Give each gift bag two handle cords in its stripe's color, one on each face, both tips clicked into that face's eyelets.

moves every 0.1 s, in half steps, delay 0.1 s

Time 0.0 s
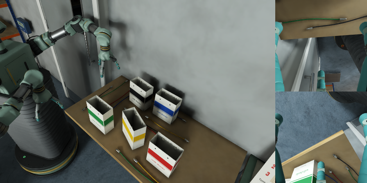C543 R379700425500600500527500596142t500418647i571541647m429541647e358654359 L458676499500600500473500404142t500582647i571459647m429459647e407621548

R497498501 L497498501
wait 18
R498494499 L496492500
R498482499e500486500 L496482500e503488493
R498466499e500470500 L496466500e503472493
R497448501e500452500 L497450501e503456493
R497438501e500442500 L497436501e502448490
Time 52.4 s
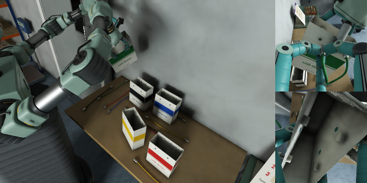C543 R483614454526589539550522416065t500450646i532519646m472521645e468577361 L475598472560527425444448436006t500513632i508495632m491494633e377616518

Rm498493500
hold
hold
L500498494500502500500
L503498493500504500500
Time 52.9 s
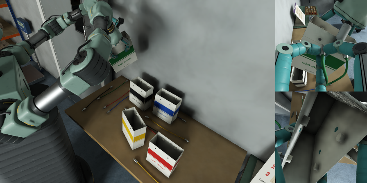C543 R483614454526589539550522416065t500450646i532519646m472521645e468577361 L475598472560527425444448436006t500513632i508495632m491494633e377616518

L510500491499508502500
L515502489497512501500
L518504488497516503500
L517504485497516501500
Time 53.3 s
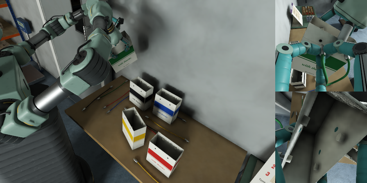C543 R483614454526589539550522416065t500450646i532519646m472521645e468577361 L477599471556527422441447439006t500513632i508495632m491494633e380616517

L513502488497514501500
L509500489
L505498487
L503498486500502500500
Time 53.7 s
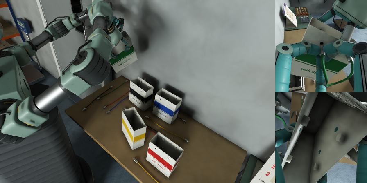C543 R483614453526589539550522416065t500450646i532519646m472521645e468577361 L479600469550526417437446445006t500513632i508495632m491494633e386616514

L503500488
L503500488
hold
hold
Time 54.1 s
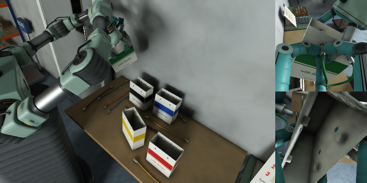C543 R483614453526589539550522416065t500450646i532519646m471521645e468577361 L480600468549526417437446445006t500513632i508495632m491493633e388616513

hold
hold
R497496497499498497500 L499498491t500485490i482511483m520513482
R499496497497496497500 L500500489t500483488i480512480m521514479
R501496496497494497500 L504500484t500482486i479513477m523515476
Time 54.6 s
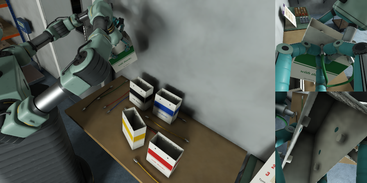C543 R483614453526588539550522416065t500451646i531519646m471521645e468577361 L480600468549526417437446445006t500513632i508495632m491493633e388616513

R503496497495490496500 L508502480
R503494497496488494500 L510502476
R503494497496488494500i501490499m501493499 L511504472i478513478
R501494498496488494500 L512504470
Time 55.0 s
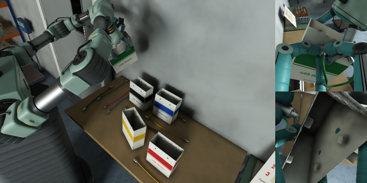C543 R484614453526589538555519418066t500452646i530522646m469522646e468577361 L481600466549526417437445445006t500513632i508495632m491493633e389616513

R500494500494488493500t499512499i501487499m503492499 L513506468
R497492501496488494500 L511506468
R497492503496490494500m505492499 L511506468
hold
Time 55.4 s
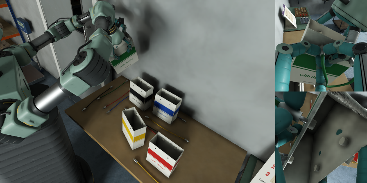C543 R485614452526589538559516421067t500454646i529525646m468523645e468577361 L483601464550526417437446445007t500513632i508495632m491493633e390617512

L506506474
Rt500508499i495488498m507491498
hold
hold
